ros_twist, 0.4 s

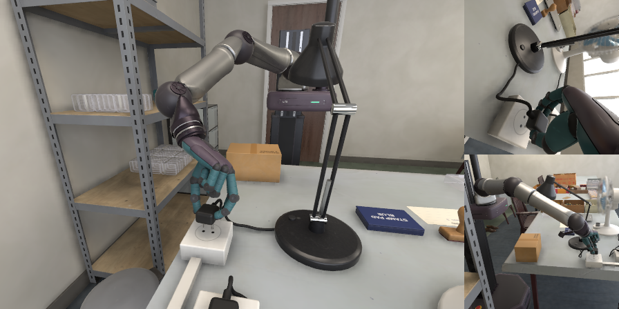R 745 -194 84, 45 -9 -89, 13 99 -3, 30, tips 17 25 124, 24 70 125, 6 70 125, -11 43 56, -22 42 51. Camera 1074 -88 307, -93 -17 -31, -18 98 0

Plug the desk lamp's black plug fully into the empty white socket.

twist: {linear: {x: 0.001, y: 0.000, z: -0.016}, angular: {x: 0.02, y: 0.09, z: 0.12}}
gripper: {position: 0.015}
thumb: {thumb_x: -0.003, thumb_y: 0.000, thumb_z: 0.000}
index: {index_x: 0.000, index_y: 0.000, index_z: 0.000}
middle: {middle_x: 0.001, middle_y: -0.001, middle_z: 0.002}
ring: {ring_x: 0.000, ring_y: 0.000, ring_z: 0.000}
little: {little_x: 0.000, little_y: 0.000, little_z: 0.000}
